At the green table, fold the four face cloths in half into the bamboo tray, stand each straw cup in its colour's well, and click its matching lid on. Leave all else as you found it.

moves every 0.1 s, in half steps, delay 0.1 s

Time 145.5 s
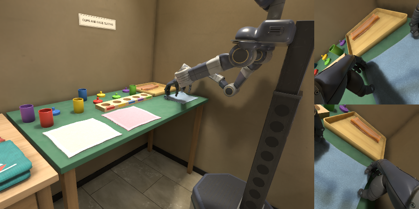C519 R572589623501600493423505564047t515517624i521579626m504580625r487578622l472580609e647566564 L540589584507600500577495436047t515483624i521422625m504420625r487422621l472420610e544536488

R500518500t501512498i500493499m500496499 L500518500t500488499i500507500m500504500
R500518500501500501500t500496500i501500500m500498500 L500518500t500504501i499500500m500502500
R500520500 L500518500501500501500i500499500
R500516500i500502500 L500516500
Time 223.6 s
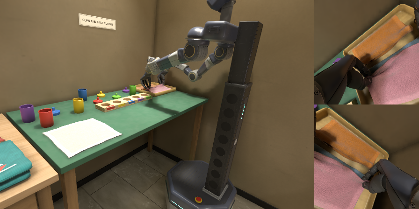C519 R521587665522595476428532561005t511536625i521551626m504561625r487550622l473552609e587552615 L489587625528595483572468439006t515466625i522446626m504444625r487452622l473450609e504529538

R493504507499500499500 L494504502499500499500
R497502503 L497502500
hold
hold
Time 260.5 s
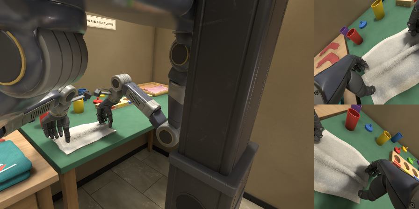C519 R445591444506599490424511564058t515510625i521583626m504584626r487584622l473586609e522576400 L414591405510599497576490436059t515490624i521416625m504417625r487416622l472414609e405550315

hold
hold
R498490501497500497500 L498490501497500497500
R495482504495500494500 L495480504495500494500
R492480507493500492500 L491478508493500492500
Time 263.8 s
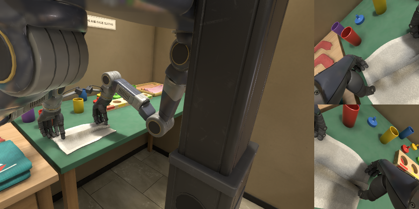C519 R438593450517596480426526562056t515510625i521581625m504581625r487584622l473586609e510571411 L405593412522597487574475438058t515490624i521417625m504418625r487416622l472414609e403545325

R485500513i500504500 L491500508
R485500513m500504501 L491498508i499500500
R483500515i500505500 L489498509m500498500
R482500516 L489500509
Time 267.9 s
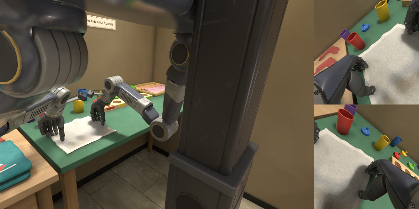C519 R433595454501600493424505565058t515510625i521583625m504583625r487584622l473586609e515573406 L404595413507600500576495436058t515490624i521417625m504417625r487416622l472414609e405550318

L502500499
hold
Lm499500500
R505502496 L505500496
R509502492 L508500493m499500501
R512500489 L512500489i500501500m500500501
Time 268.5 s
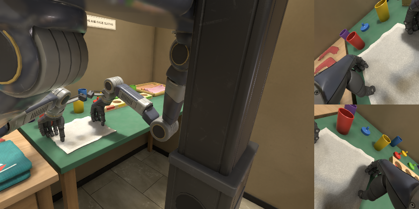C519 R433595454501600494424505565059t515510625i521584625m504584625r487584622l473586609e515574406 L404595413507600500576495436059t515490624i521416625m504416625r487416622l472414609e405550318

R514500488m500499500r500497500l500497500 L514500488e499498496
R515502487t500505500i500497500m500498500r500495500l500495500 L515500487m500502500
R518502487t501509499i500495500m500497500 L517500485
R518500487t501509499i500494500m500496500r500497500 L517500485m500504499
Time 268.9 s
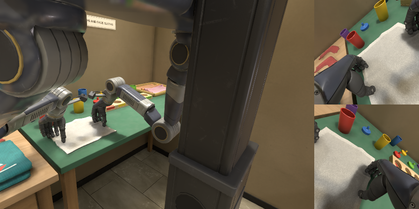C519 R436595452501600494424505565057t515513625i521583625m504585625r487580622l473582609e518574403 L406595410507600500576495436060t515490624i521416625m504414626r487416622l472414609e406550316

R515500487i500494500m500495500r500497500l500497500 L516500488
R512502489t500502500m500495500r500496500l500496500 L513500491
R511502491t499500500i500497500m500495500r500495500l500495500 L509500492m500503500
Rt499499500m500495500l500496500
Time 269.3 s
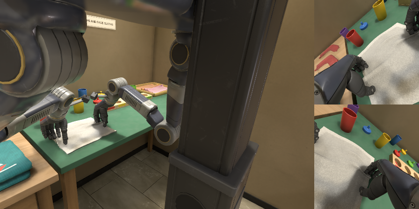C519 R439595450501600494424505565046t516520624i521578625m504583625r487577622l473579609e520575402 L409595408507600500576495436059t515490624i521416625m504416625r487416622l472414609e406551315

Rr500497500 L503500497
hold
Rt500499501l500499500
hold
R498500501t500499500m500496500
R495500504r500499500l500499500 Lm501502500
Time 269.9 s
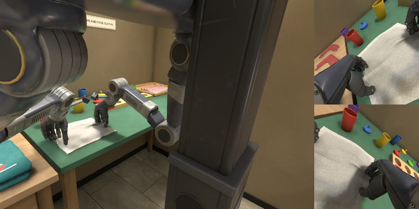C519 R439595449501600494424505565046t515518625i521577625m504581625r487572622l473574609e520575401 L410595408507600500576495436058t515490624i521416625m504417625r487416622l472414609e407552314

R491500508497500500500i500499500
R488500511497500497500m500498500r500499500l500499500
R486500512t500501500r500499500l500499500 Lm500501500
R485500513499500498500m500501500r500499500
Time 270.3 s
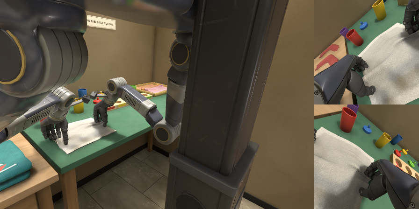C519 R437595451503600493424507565042t515518624i521575625m504575625r487571622l473573609e517574404 L410595408507600500576495436058t515490624i521416625m505418625r487416622l472414609e407552314

R485498513i500501500r500499500l500499500
R486500512499500498500t500501500m500501500r500499500l500499500
R489500509i500501500m500501501
R492500507l500499500 Lm499500500
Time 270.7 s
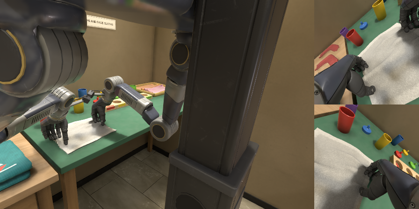C519 R434595454504600491424509564040t515518624i521573625m504574624r487570622l473572609e514573407 L410595408507600500576495436058t515490624i521417625m504418625r487416622l472414609e407552314

R495500504i500501500r500499500
Rt500501500l500499500
hold
Ri500501500 Li500501500m500499500
Rt500501500
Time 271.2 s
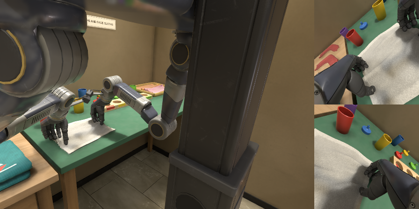C519 R433595455504600492424508565039t515519624i521573625m504573625r488569622l472571609e514573408 L410595408507600500576495436058t515490624i521417625m504417625r487416622l472414609e407552314

R502496499t500498500i500503501m500504501r500504500l500503500
R502492499t500494500i500508501m500508501r500511500l501507500
R500490500t500491500i500510500m500510500r500513500l500515500
R500490500t500492500i500508500m500508500r500511500
R498492501 Li500501501
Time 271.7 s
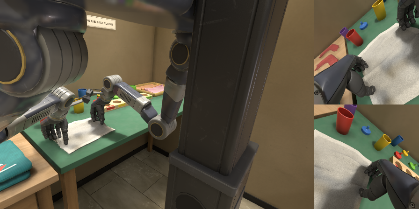C519 R433593455504600492424508565054t515512624i521581625m504582625r487581622l473583610e513572408 L410595408507600500576495436058t515490624i521417625m504417625r487416622l472414609e407552314

R498494501 Lm500498501
R497496503
R495498504
hold
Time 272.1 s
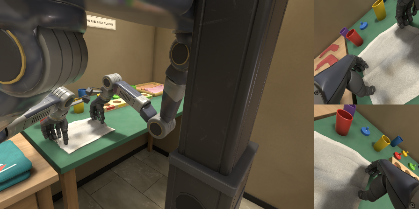C519 R432593455504600491424509565060t515509624i521584626m504584625r487584622l472586609e512572409 L410595408507600500576495436058t515490624i521417626m504417626r487416622l472414609e407552314

Li500501499
Lm500498500
hold
R502498499
R503496497504500505500
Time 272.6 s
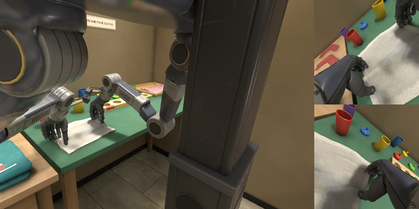C519 R432592456504600491424508565060t515509624i521584626m504584625r487585622l472586609e512572409 L410595408507600500576495436058t515490624i521417625m504417625r487416622l472414609e407552314

R505494496509500511500 Li499500500
R506494495512500516500
R508494493513500518500 Lm500497500
R508498493517500520500
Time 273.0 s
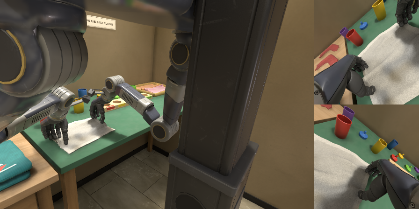C519 R432591455493600500424495565060t515509624i521584626m504584625r487585622l472587609e518574404 L410595408507600500576495436058t515490624i520417625m504417625r487416622l472414609e407552314

R508500493518500521500
R506504495516500518500 Li501500500
R506508495512500514500
R503510497507500508500
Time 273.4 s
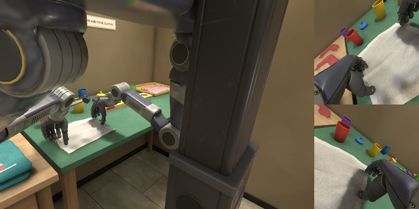C519 R433592455481598510425479563060t515509624i521584626m504584625r487585622l472587609e524576397 L410595408507600500576495436059t515490624i521417625m504416625r487416622l472414609e407552314

R502508499
R502506499 Lm500499501
hold
Li500499500
hold
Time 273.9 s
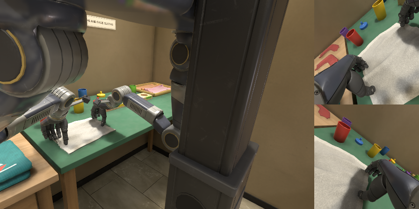C519 R433593454479597512426476563060t515509624i521584626m504584625r487585622l472587609e527576395 L410595408507600500576495436059t515490624i521417625m504416626r487416622l472414609e407552314

R500502500
R498502501 Lm499499500
R495502504
R492502507
R489502509t500503501
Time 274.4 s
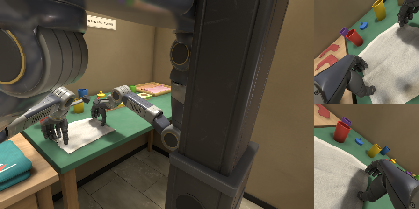C519 R432593455479597512426477563064t515505624i521584626m504584625r487585622l472587609e526576396 L410595408507600500576495436059t515490624i521416625m504416625r487416622l472414609e407552314

R488502511 Lm500501500
R486504512t500507501
R488504511t500509500
R488504511t500512500 Li500500501
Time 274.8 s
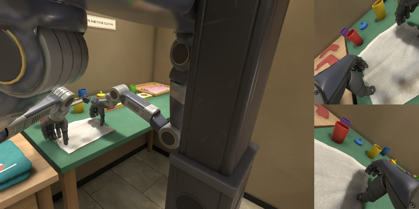C519 R430593457480597512426477563066t515503625i521584626m504584625r487585622l472587609e523576398 L410595408507600500576495436059t515490624i521416625m504416625r487416622l472414609e407552314

R489504509t500512500
R492502507t501511500
R495502504t501510500 Li500500499
Rt501508499
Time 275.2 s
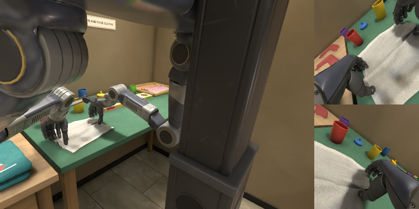C519 R428593459480597512426477563058t515511625i521584626m504584625r487585622l472587609e522575400 L410595408507600500576495436058t515490624i521417626m504416625r487416622l472414609e407552314

Rt500505499
Rt500503500 Li500499500
R500500500t499500500
Rt500499500i500499500m500499500r500499500l500499500 L502498499
R502492499501500502500 L502490499503500503500
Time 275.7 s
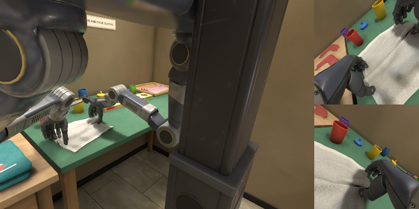C519 R428593459479597512426476563055t515515624i521584626m504584625r487585622l472586609e522575400 L410595408507600500576495436059t515490624i521417625m504416625r487416622l472414609e407552314

R502486499t500498500 L502482499505500506500
R503480497503500503500t500497500 L503474497505500506500
R505478496 L503472497505500509500
R507482496503500503500t500497501 L503476497508500512500
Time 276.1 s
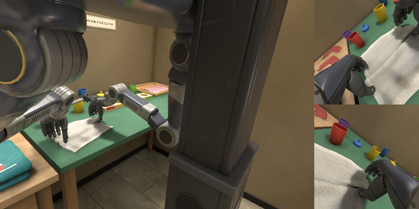C519 R428591459478597513426475563055t515513624i521583626m504583625r487584622l472585609e522575400 L410592408504600503576499436059t515490624i521416625m504417625r487416622l472414609e406552314

R507486496503500503500 L504482499511500512500e499498493
R513490494504500505500t500499500 L511490498511500512500e502504490
R522494489505500506500 L519494494512500514500e509512489
R532496485507500508500 L529498491515500517500e517516485
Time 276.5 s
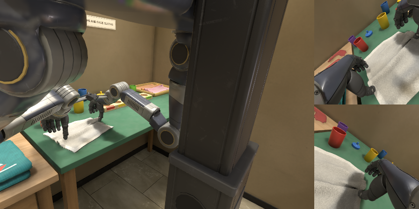C519 R429588458476596515427472562058t515510625i521583626m504583625r487584622l472585609e524576398 L410588408495599510576510436059t515490624i521416625m504417625r487416622l472414609e407552312

R538496483507500508500 L538498488516500518500e518518487
R538498483505500506500 L540498488515500517500e518518490
R535500482504500505500 L538500488513500515500e516514494
R526502485503500503500 L529502491511500512500
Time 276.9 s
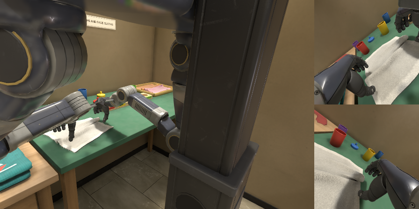C519 R437587454470593520429464560058t515510624i521583626m504583625r487584622l472585609e533576388 L418587406481596522573529438059t515490624i521416625m504417625r487416622l472414609e411556309

R521506487 L520506493508500509500
R515514492501500502500 L514514495505500506500
R509520495 L510522496502500506500
R505522496 L506522498
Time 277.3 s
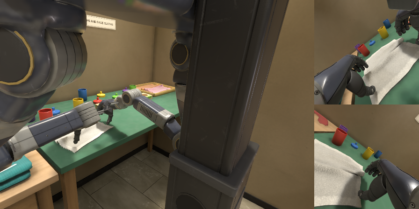C519 R441589452469593521429463560058t515510624i521583626m504583625r487584622l472585609e537575383 L422589405475593527571537440059t515490624i521416625m504417625r487416622l472414609e413558308

R502516499 L502516499500500500500
R502508499 L499508498
hold
L502502499
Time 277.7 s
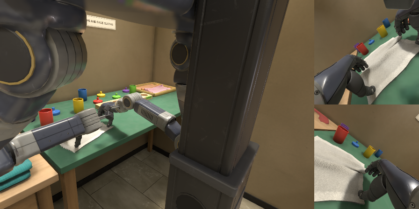C519 R442592452469593521429462560058t515511624i521583626m504583625r487584622l472585609e538575383 L422592405474593527571538440058t516490624i521416625m504417625r487416622l472414609e413558307

hold
Lt499499500
hold
R502504499 L502502499
Rt500499501
Lt499500501
hold
Rt500498500 Lt498501500
Rt500497500
R505504496 L500502497t498502500
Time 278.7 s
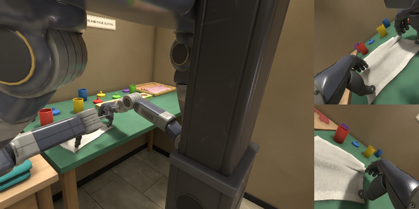C519 R442592452469593521429463560057t515511625i521583626m504583625r487584622l472585609e538575383 L422592404474593527571537440057t515489625i521416625m504417625r487416622l472414609e413558307

R509504492 L503502495
R511504488 L503502492
R514504485t500494499 L505502490t498503500
R515502484t500492499 L505500490t497505500
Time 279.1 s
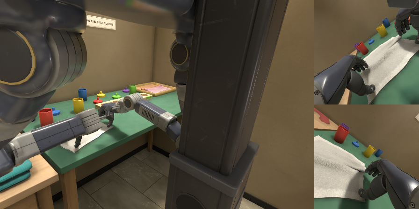C519 R443592451469593521429462560054t515515625i521583626m504583625r487584622l472585609e540575380 L423592404474593527571537440055t516487625i521416625m504417625r487416622l472414609e413558306

R517502483 L506500489
R517502483t500491500 L506502489t498506499
R518502481 L508502488t498507499
R520502480t500491500 L508500488
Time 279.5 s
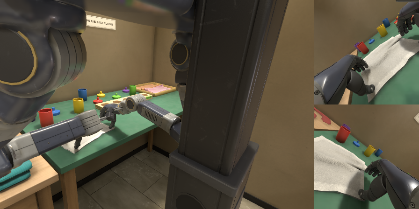C519 R446592447469593521429462560056t515512624i521583626m504583625r487584622l472585609e543573377 L424592402474593527571538440055t515487624i521416625m504417625r487416622l472414609e413558305

R520502480e513492475 L508500488t498508500
R520502480 L508500488
R520502477 L508500488
R520504477t500492500 L509502486t499507500
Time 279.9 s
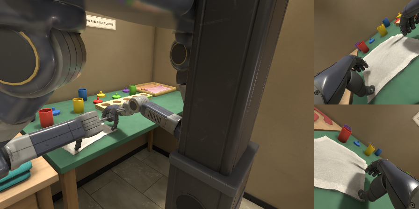C519 R449592444469593521429462560057t515511624i521583626m504583625r487584622l472585609e546572373 L425592400474593527571538440057t514489624i521416625m504417625r487416622l472414609e413558304

R520504477t500492500 L509502486
R523504477 L508502485
R523504477 L507502486
R521502479t500491500 L508502488
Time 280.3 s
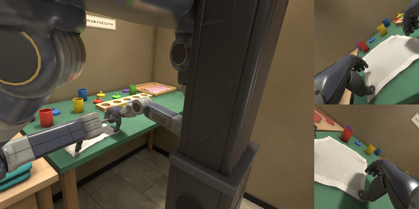C519 R453592440469592522429462560057t515511624i521583626m504583625r487584622l472585609e550569368 L426592397474593527571538440057t515489624i521416625m504417625r487416622l472414609e413558302

R520504480 L509502486t498508500
R520504480 L509500486
R520504480 L508502488t498509500
R518504481t500491500 L506502489
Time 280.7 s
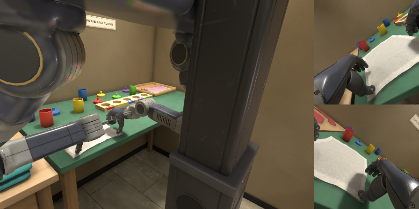C519 R458592436469592522429462560058t515511624i521583626m504583625r487584622l472585609e555566363 L428592395474593527571538440057t515489625i521416625m504417625r487416622l472414609e413557301

R517504483 L508502491
R515504484 L508502491t498509499
R515504484 L508502491
R514504485 L506502492
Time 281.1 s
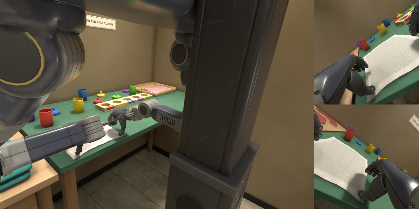C519 R461592433469592522429462560058t515511624i521583626m504583625r487584622l472585609e558563360 L428592393474593527571538440058t515489624i521416625m504417625r487416622l472414609e413557300

R512504487 L506502492
hold
hold
hold
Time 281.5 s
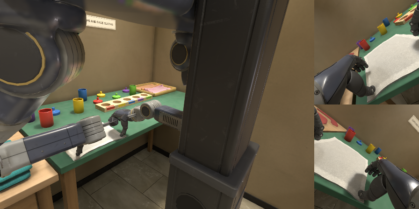C519 R462592431469592522429462560058t515510624i521583626m504583625r487584622l472585609e559561358 L429592392474593527571538440058t515490624i521416625m504417625r487416622l472414609e413557300

R502496499496500498500 L500492500499500498500t498508500
R500488500493500495500 L498484501496500495500
R495484504493500492500 L494482505495500494500
R491486508493500492500t501500500 L489486509493500492500t500497500
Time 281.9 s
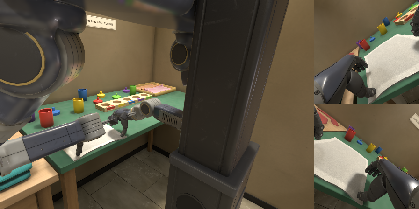C519 R462591431471594518428466561065t515503624i521583626m504583625r487584622l472585609e557564361 L429590392476594525572535440065t514497624i521416625m504417625r487416622l472414609e413557300

R485492510492500491500t500506500 L485494513491500489500t501493500
R482496516489500488500t500507500 L483496517489500488500
R477498523487500485500t500506500 L479498521488500486500t501496500e495498518
R471498525485500483500 L476498524487500485500
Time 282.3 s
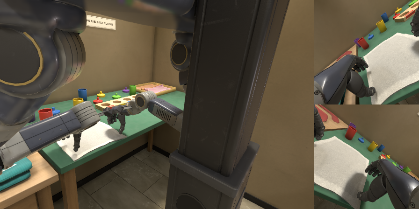C519 R459589434479597512426477563060t515508624i521583626m504583625r487584622l472585609e547571371 L425589395484597518575524438060t514491624i521416625m504417625r487416622l472414609e413557303

R468498528487500482500 L473498527485500483500
R467498529487500482500 L471498528487500482500
R468498528487498485500 L471498525488500484500
R471498525488498486500 L474500522488500486500
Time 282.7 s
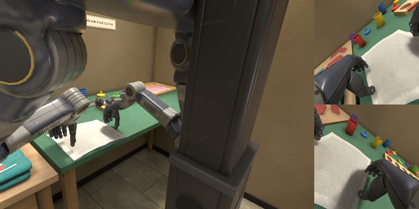C519 R452589440492600501424493565058t515510624i521583626m504583625r487584622l472585609e533576389 L419589401497600508577507436059t515490624i521416625m504417625r487416622l472414609e411556309

R474502522489500488500 L476502521489500488500
R478508517491500489500 L479506518492500488500
R486514512493500492500 L485514513495500494500e491490514
R492518507496500495500 L492520507497500497500e495494507
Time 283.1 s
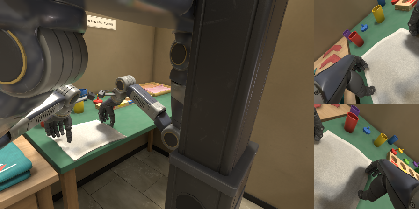C519 R447590444501600494424505564058t515510624i521583626m504583625r487584622l472585609e526576397 L415590405506600500576495436059t515490624i521416625m504417625r487416622l472414609e409554314

R497520503 L498520501
R500516500 L500518497500500500500
hold
R502502499 L502502499
